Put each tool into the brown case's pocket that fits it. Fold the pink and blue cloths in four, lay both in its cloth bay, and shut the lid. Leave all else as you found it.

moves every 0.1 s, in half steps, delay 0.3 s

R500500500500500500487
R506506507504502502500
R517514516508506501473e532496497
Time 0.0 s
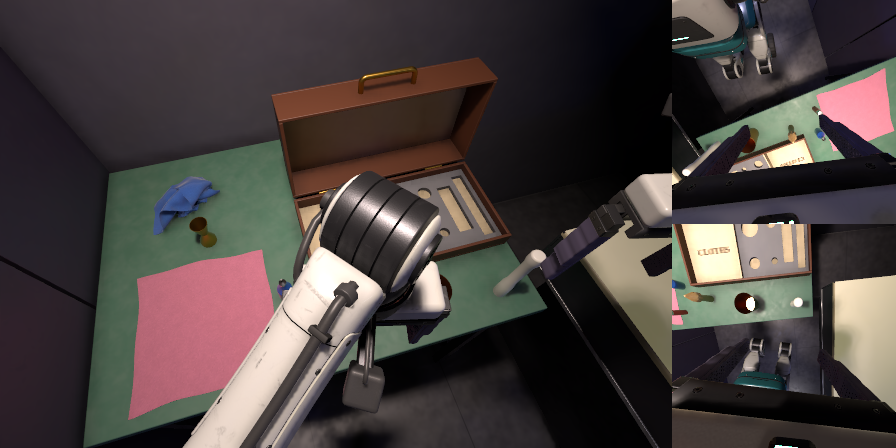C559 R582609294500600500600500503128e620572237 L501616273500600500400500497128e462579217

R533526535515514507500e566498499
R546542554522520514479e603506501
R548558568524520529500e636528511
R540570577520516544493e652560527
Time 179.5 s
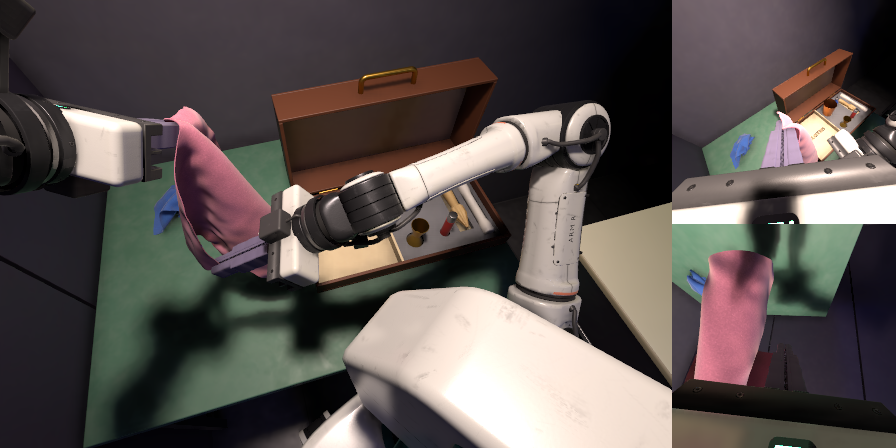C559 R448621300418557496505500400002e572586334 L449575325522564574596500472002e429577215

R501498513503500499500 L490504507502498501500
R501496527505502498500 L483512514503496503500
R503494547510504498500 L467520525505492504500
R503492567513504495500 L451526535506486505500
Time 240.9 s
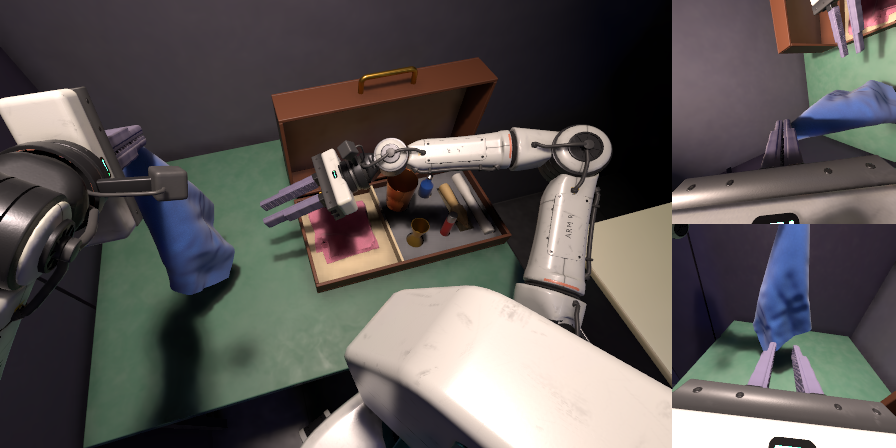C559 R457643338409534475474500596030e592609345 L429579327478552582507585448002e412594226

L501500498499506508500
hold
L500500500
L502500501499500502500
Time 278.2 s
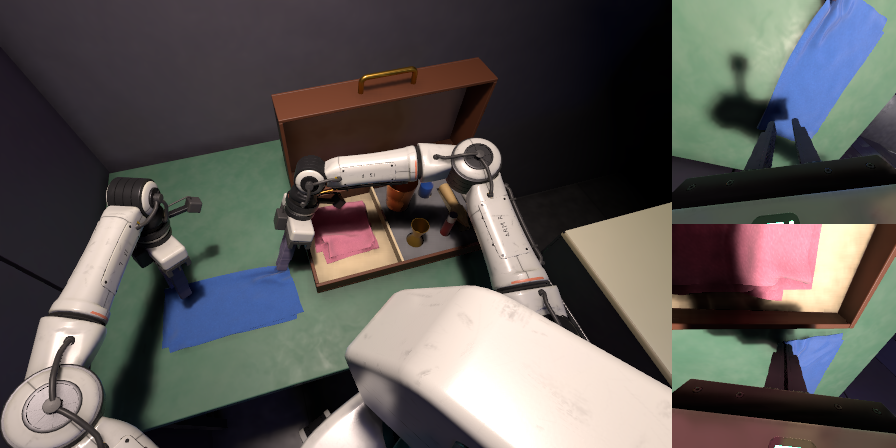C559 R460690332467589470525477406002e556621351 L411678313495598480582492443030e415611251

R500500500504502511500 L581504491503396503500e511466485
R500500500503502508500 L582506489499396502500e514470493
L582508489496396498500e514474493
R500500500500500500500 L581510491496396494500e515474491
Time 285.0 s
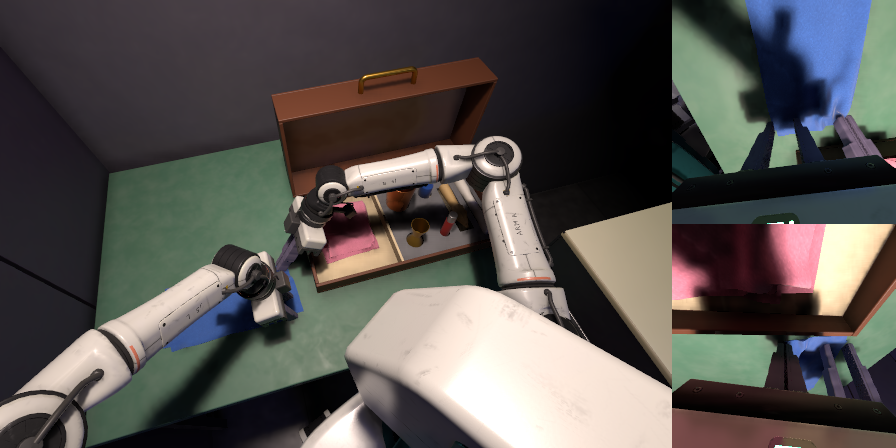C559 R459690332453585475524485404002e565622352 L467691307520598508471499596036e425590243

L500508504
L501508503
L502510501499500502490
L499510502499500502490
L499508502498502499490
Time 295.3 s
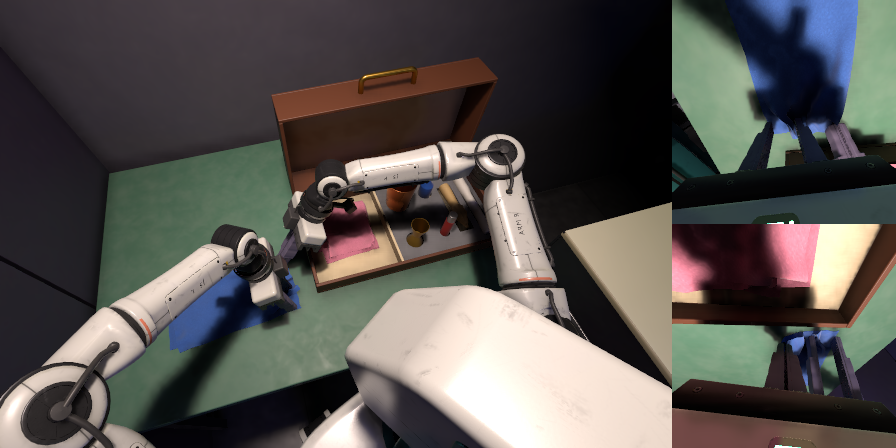C559 R459685332453585475524485404002e566620352 L466691313522598501471506595040e425594249

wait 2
L500506496500500500500
L502510495504500502500
L502510495507500503500
L502510495508500501497
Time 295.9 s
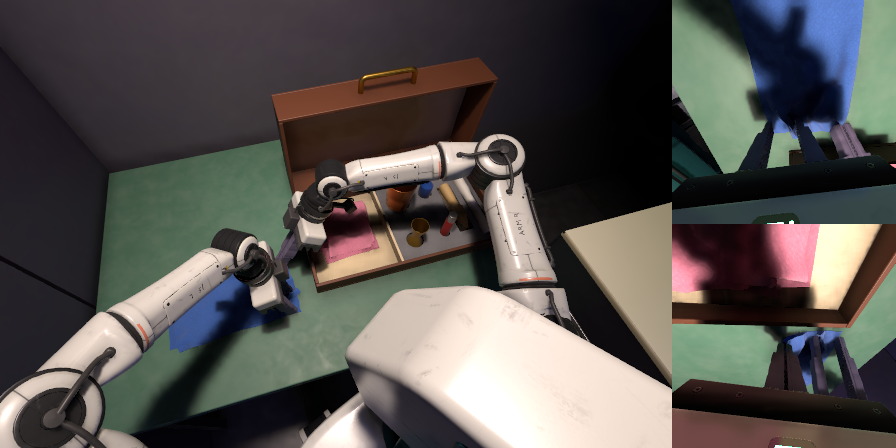C559 R459685332453585475524485404002e566620352 L467691311522598501471506596040e425593248

L500510496504500500509
L500510496500500500490
hold
L501510498
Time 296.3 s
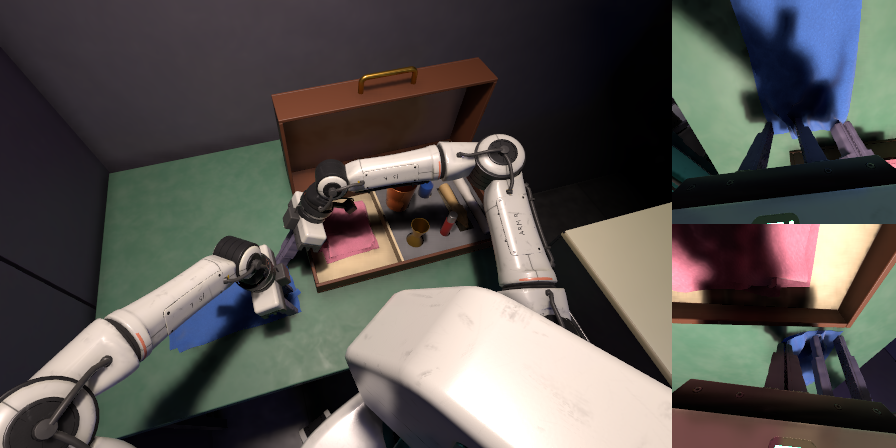C559 R459685332453585475524485404002e566620352 L467692311520598507471499596040e425591246

hold
hold
L500510500500500500492
L498508504
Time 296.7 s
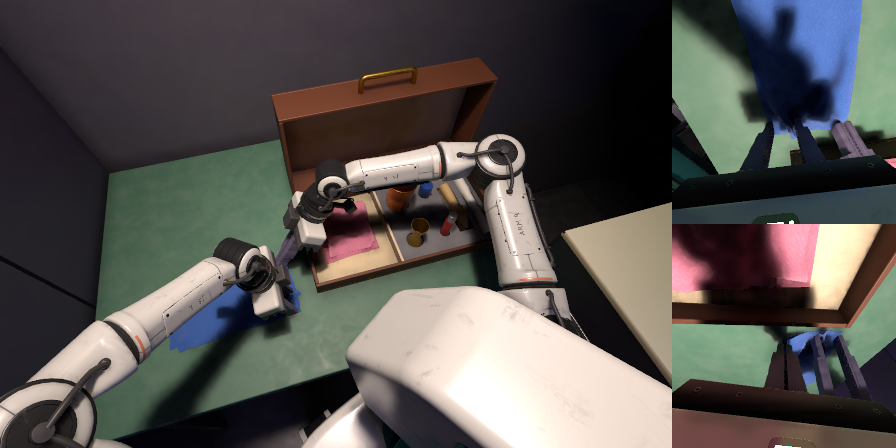C559 R459685332453585475524485404002e566620352 L467692311520598507471499596030e425591246

L498508505500500500490
L497510507
L498510505500500500495
L497508507
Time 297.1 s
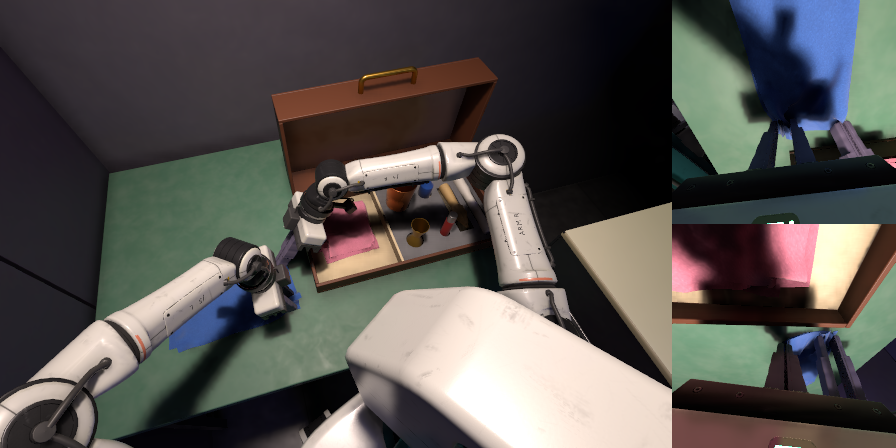C559 R459685332453585475524485404002e566620352 L467692311520598507471499596022e425591246

L497510507498500499495
L499510508498500499495
L499510506
L498510505
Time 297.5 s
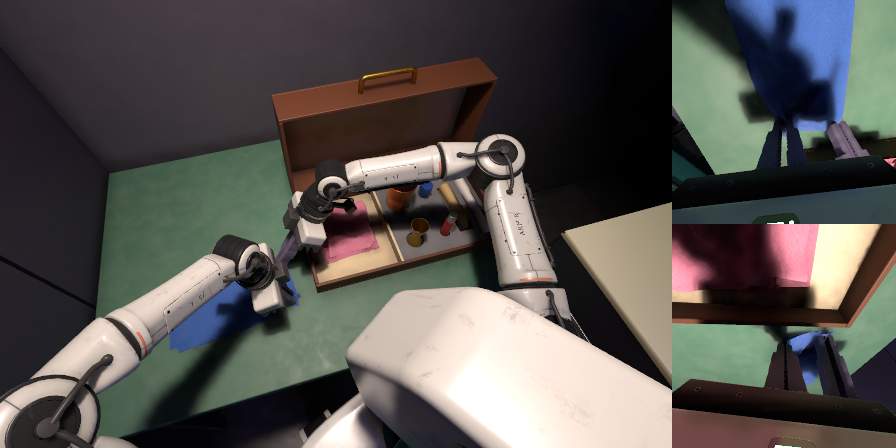C559 R459685332453585475524485404002e566620352 L466692313520598508471499596009e425592247

hold
L499508502500500500490
hold
hold
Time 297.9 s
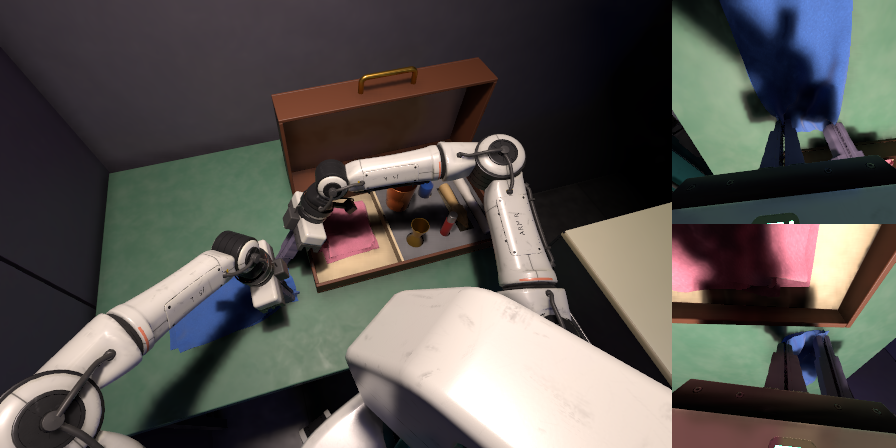C559 R459685332453585475524485404002e566620352 L466692314520598507471499596004e425593248

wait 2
R499496502 L498500499502500501500
R497490501 L498488499
R497482501 L498472499504500502500
R498476499e500482496 L498458499504500500500
R498468499 L497450497503502499500
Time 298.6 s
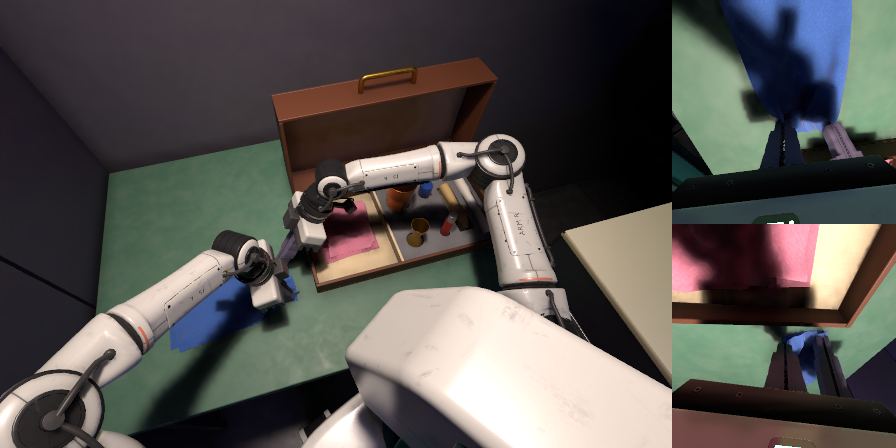C559 R459685332453585475524485404002e566620352 L466692314520598507471499596003e425593248

R496462498499502502500 L495444496503504499500
R498450495496508500500 L494434493505508498500
R502436490493512497500 L492426488507512499500
R505422485490518493500 L490416482508520501500
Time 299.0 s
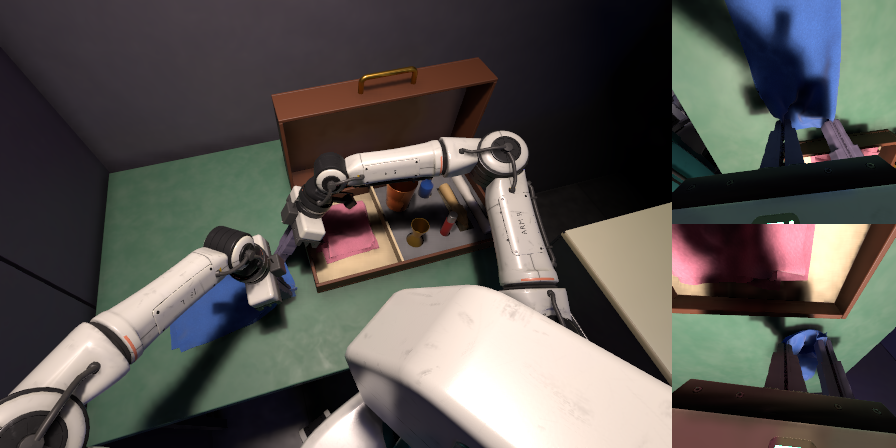C559 R459680332453585475524485404002e565617351 L465684314520598510471497596003e425589243

R507412479487522494500 L488410477510526502500
R508408477485524493500 L488406477510528502500
R510406478485524493500e507450475 L488406477510528502500
R514408478484526491500 L492410479512530503500
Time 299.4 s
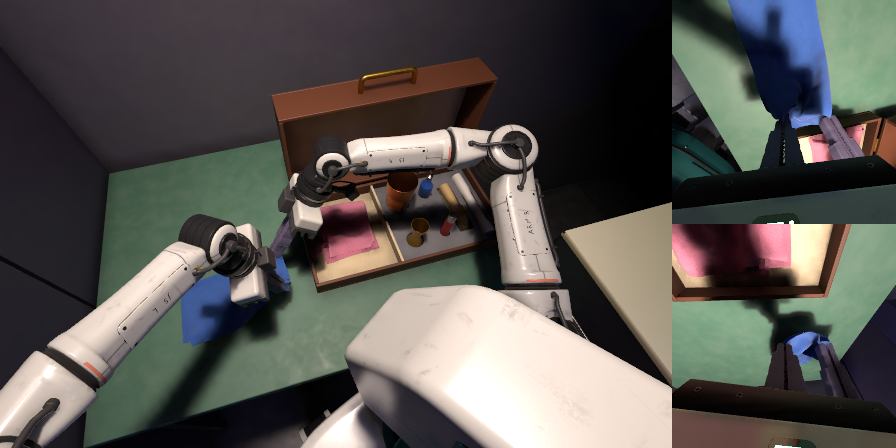C559 R459666330452584475515480403002e566611349 L463668311521597513480491598003e423586234

R519412478484528491500 L498412481514532504500
R528416477482530492500 L504416486514534504500
R536420479480534491500 L509420491514538504500
R540422479478536490500 L513422495513540506500e512488497
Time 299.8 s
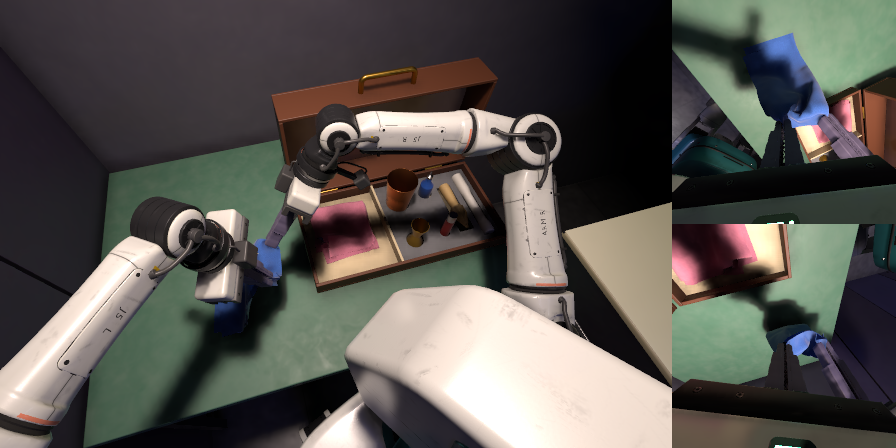C559 R462646325452584475496469405002e568601344 L461647306522596517502483598003e421585224

R540424479479534488500 L515424496515540507500
R542424480479534488500 L517424497516540507500
R542426480478534490500 L515426496516538507500
R540432481480532491500e526470468 L515430496514536508500
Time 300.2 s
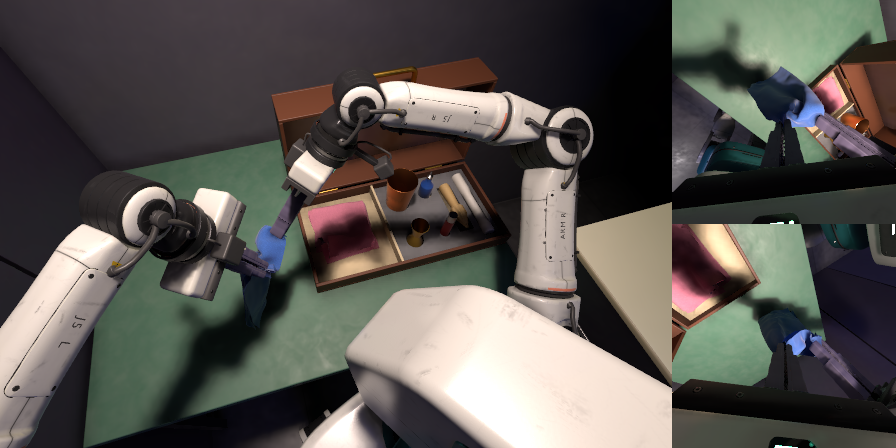C559 R469628320451584475470457415002e574593339 L462629304524595520529473592003e422583222

R534440483483528490500 L514440498512532508500
R524456487488522492500 L510456498509522504500
R513474491493514497500 L505474498505514502500
R506488496496506498500 L503488499504508502500
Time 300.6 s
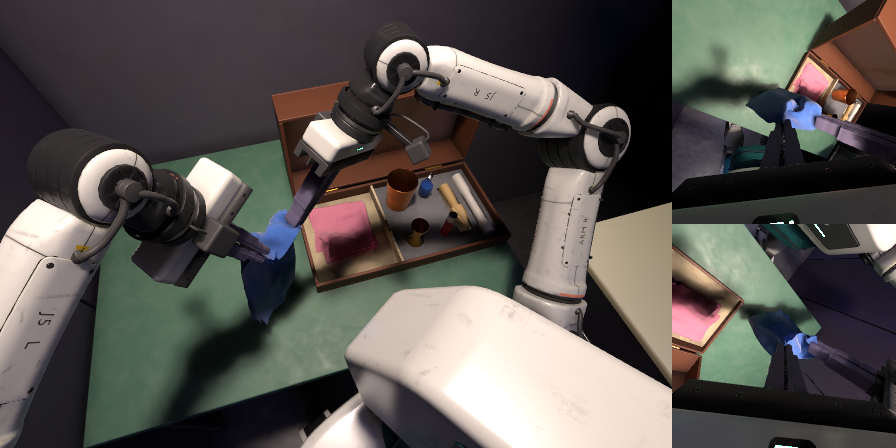C559 R477614317451583474450449431002e580586333 L465615303525594524553466578003e425581223

R503494499498502499500
L499498502
hold
hold
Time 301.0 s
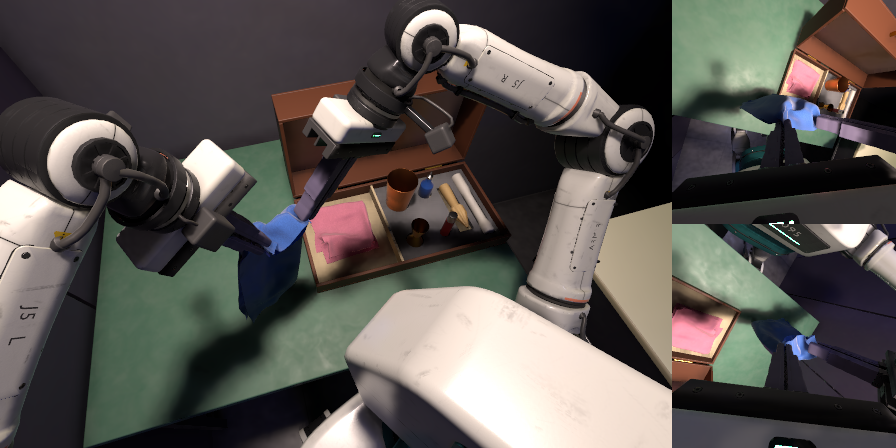C559 R482605314451583475438446443002e581583329 L468606302526593525566464566003e427580224

hold
hold
hold
hold
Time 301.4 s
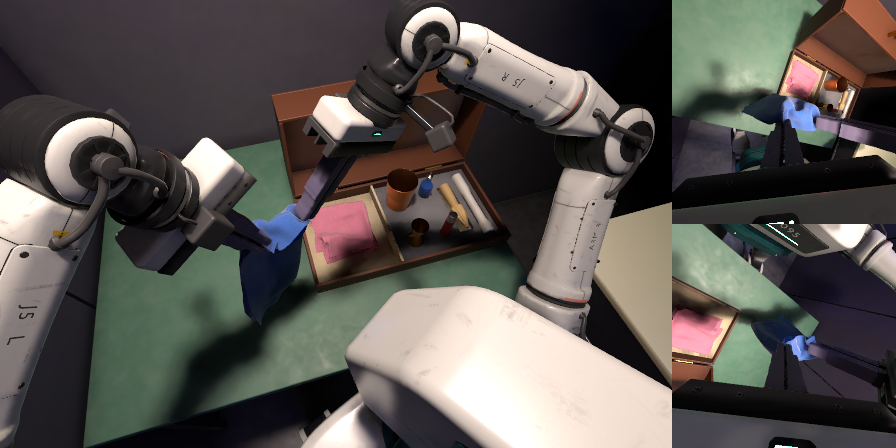C559 R482605314451583475438446443002e581583329 L467606303526593526566464566003e427580224

hold
hold
hold
hold
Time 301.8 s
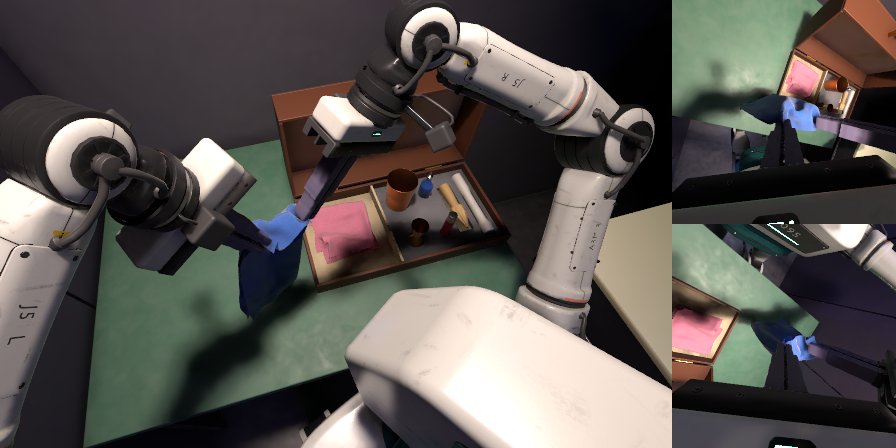C559 R482605314451583475438446443002e581583329 L467606303526593526566464566003e427580224

hold
hold
hold
hold
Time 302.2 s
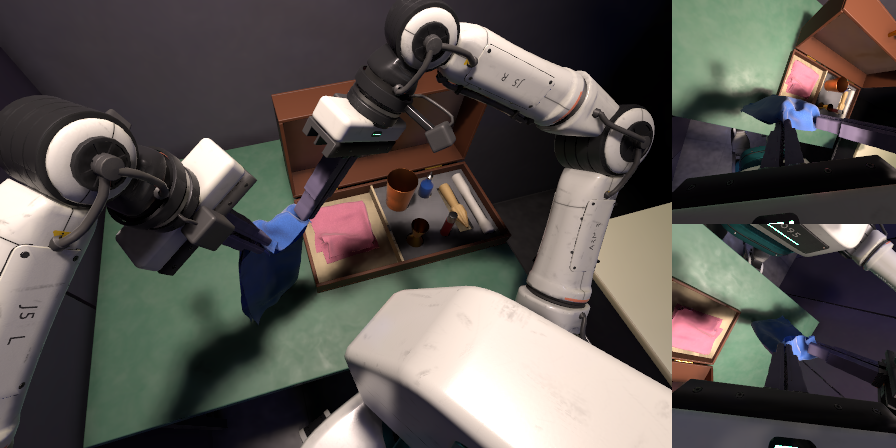C559 R482605314451583475438446443002e581583329 L467606303526593526565464566003e427580224

B500500496
B500500484
B500500468
R504500502 B500500453
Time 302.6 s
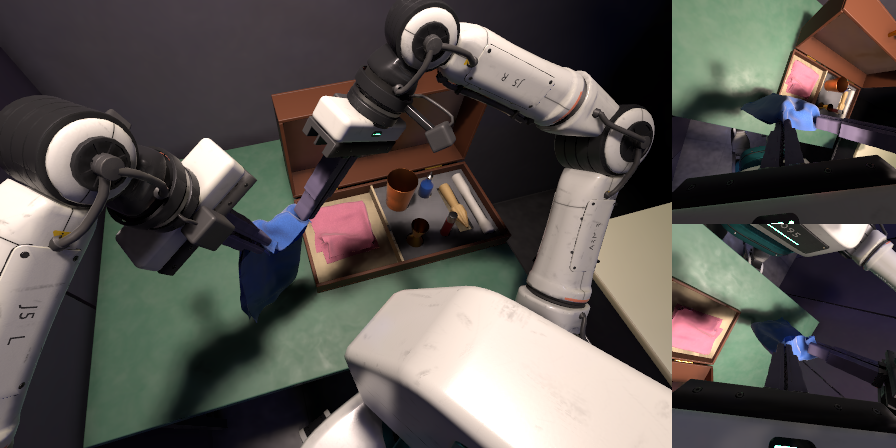C559 R482605314451583475438446443002e581583329 L467606303526593526565464566003e427580224

B500500441
R502500501 L502500501500502500500 B500500434
B500500432
B500500435
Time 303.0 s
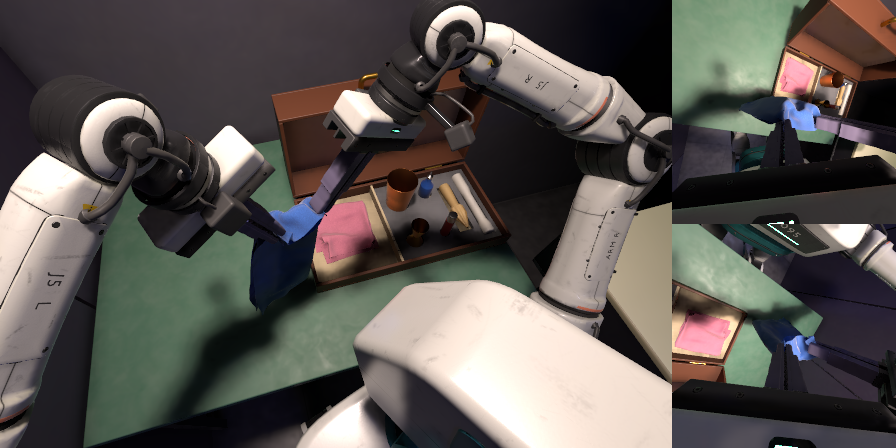C559 R489605318449583479433446449002e590583324 L474606308528593523571464560003e426580233

R500500500 B500500443
B500500454
B500500469
R498500499 B500500485
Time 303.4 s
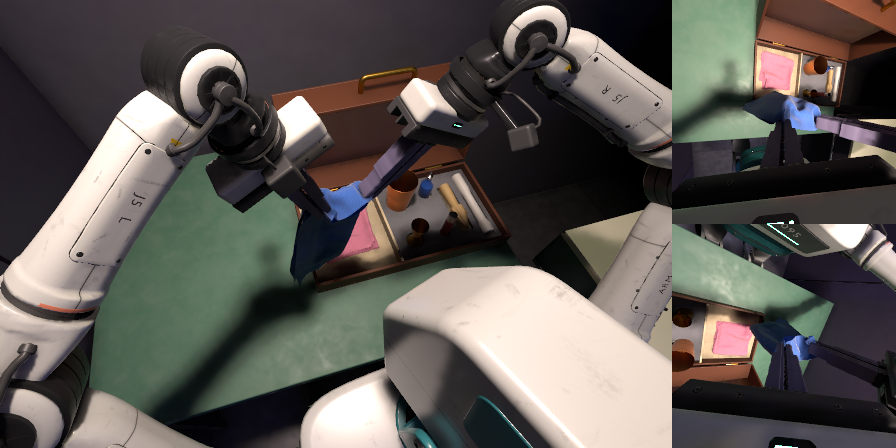C559 R507605324446583489424446463002e607583311 L490606318532593517582464544003e428580254

L496500498
hold
hold
R500500500 L502500501
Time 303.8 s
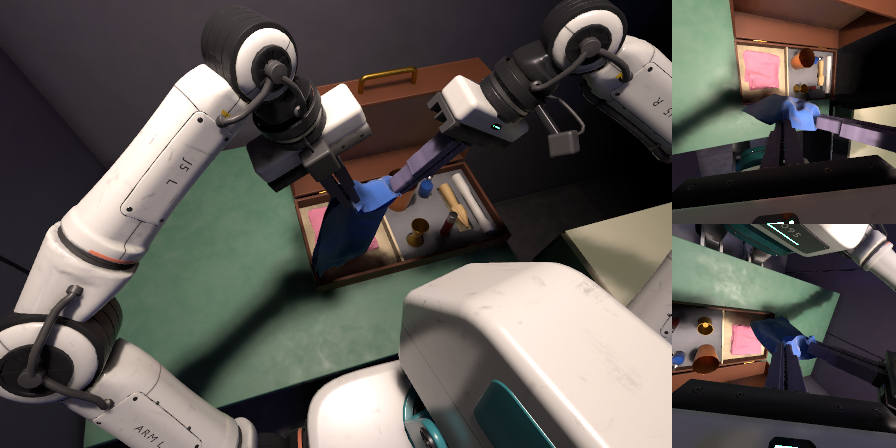C559 R516605326445583495421446471002e614583302 L499606321533593513586464536003e431580264

hold
hold
hold
hold
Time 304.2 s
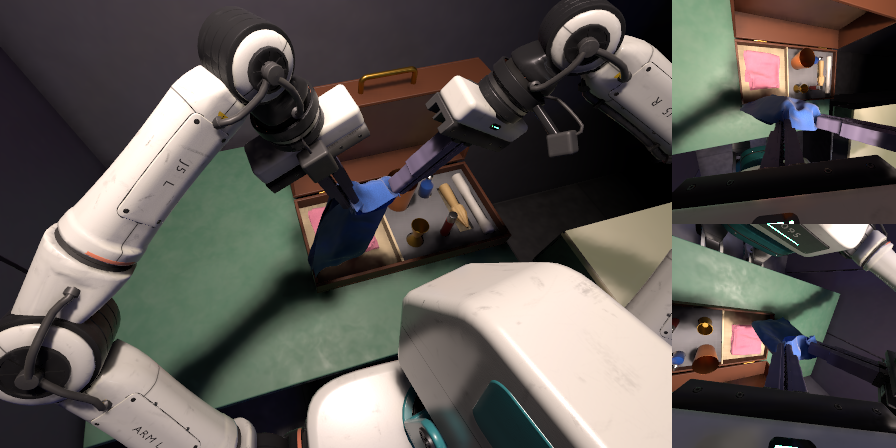C559 R516605326445583495421446471002e614583303 L498606321534593514586464536003e431580264

hold
hold
hold
hold
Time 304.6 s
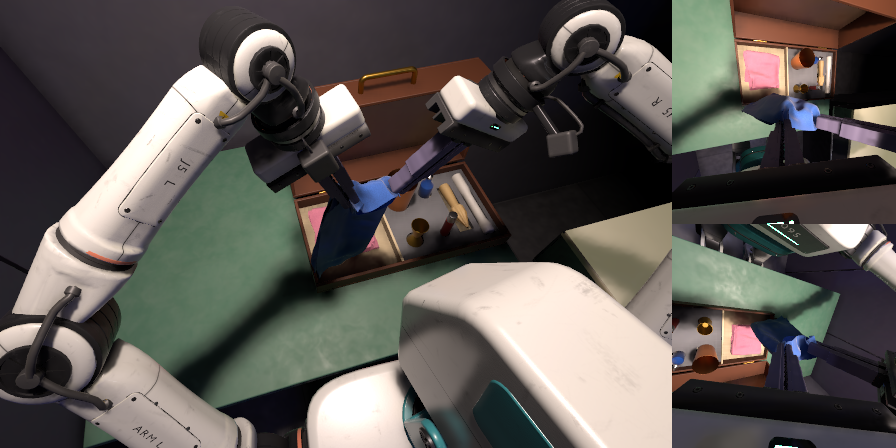C559 R516605326445583495421446471002e614583302 L499606321534593514586464536003e431580264

hold
hold
hold
hold
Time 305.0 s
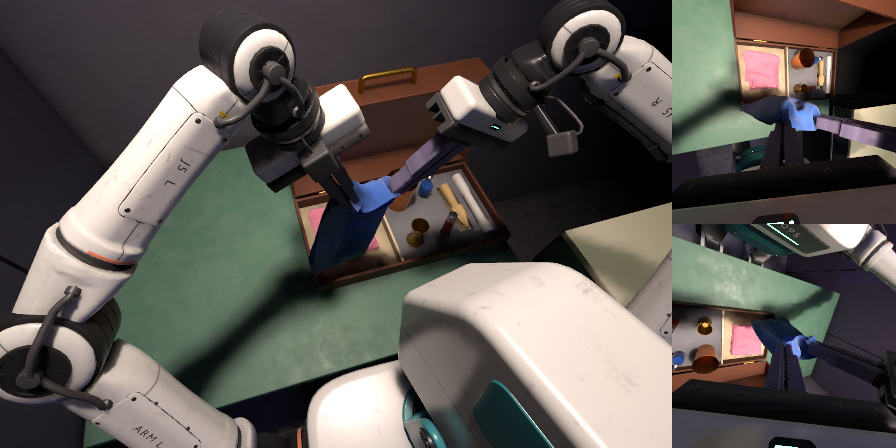C559 R516605326445583495421446471002e614583302 L499606321534593514586464536003e431580264

hold
hold
hold
R501504503498502499500 L501504503
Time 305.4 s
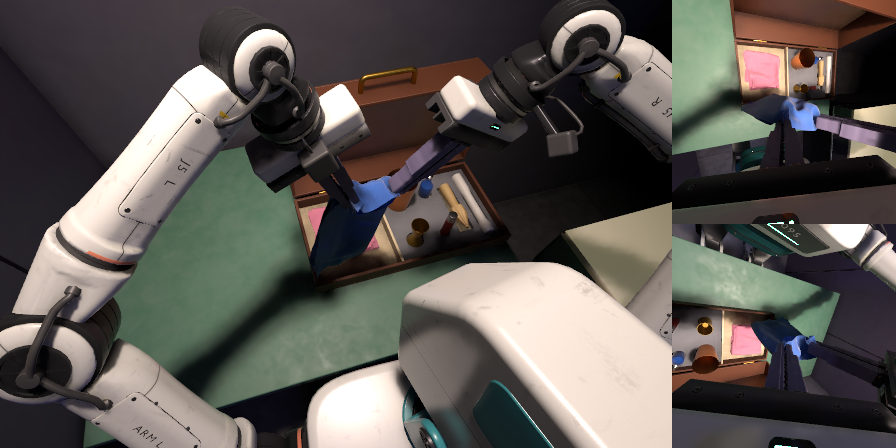C559 R516605326445583495421446471002e614583302 L499606321534593514586464536003e431580264

R502508505498504499500 L501510507502502496500
R504514511496508498500 L503518517505504494500
R504520515496510498500 L503524523506506492500
R505524518495512498500 L505530527508508493500
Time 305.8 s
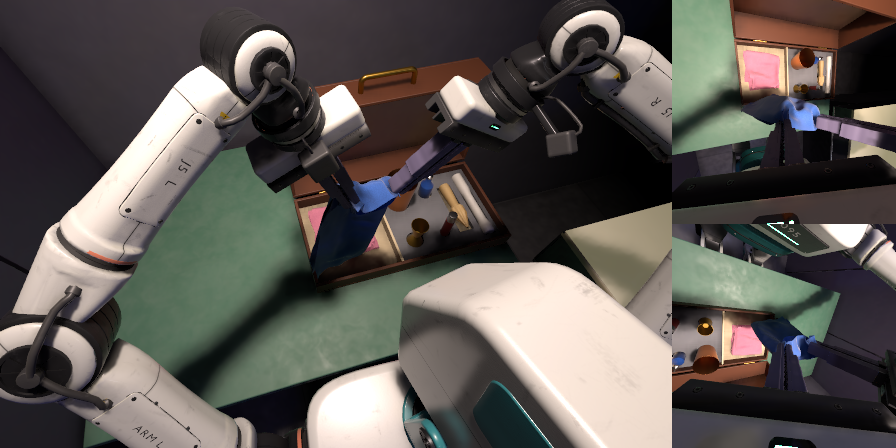C559 R516605327445583495421446472002e614583303 L499606321534593514586463536003e431580264

R505524518495514498500 L505534528509508491500
R505524518495514496500 L505532527509506491500
R506522516495512496500 L504526524509506491500
R504516511496508498500 L503518517507504494500
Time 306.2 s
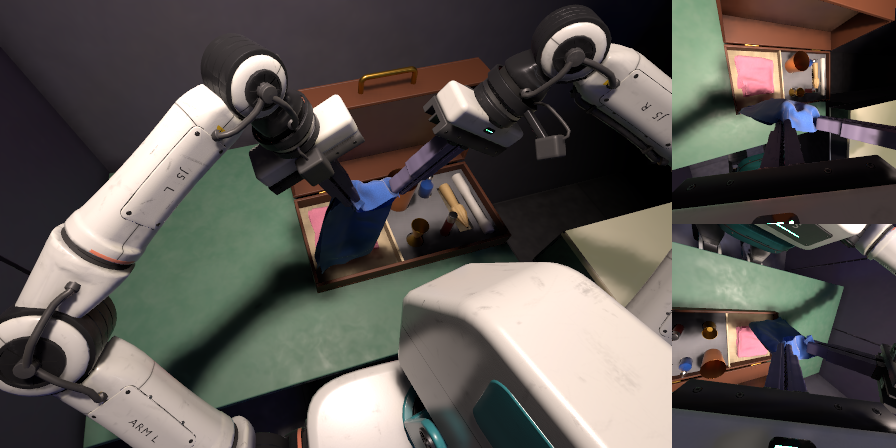C559 R517610330446584496418446480002e615584303 L500612326540590516585457530003e427584266

R503510508498506499500 L501512512503504497500
L502506505503502499500
hold
hold
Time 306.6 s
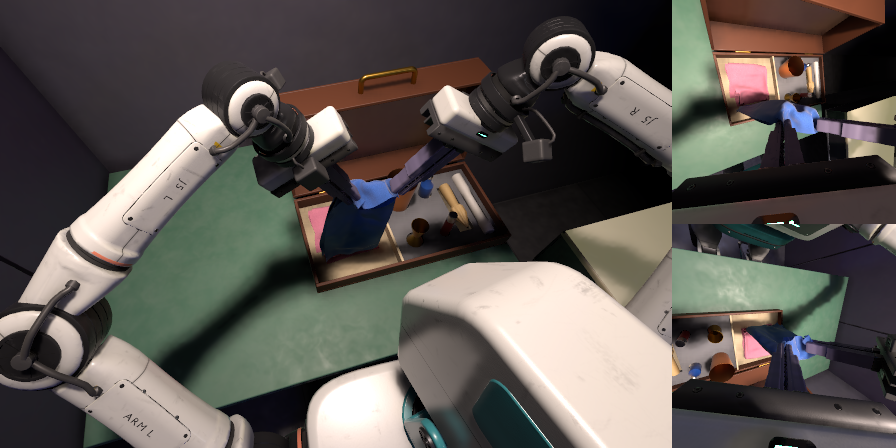C559 R518614333447585498416447488002e616585304 L500617331545587519584451524003e423588267

R500500500
hold
hold
hold
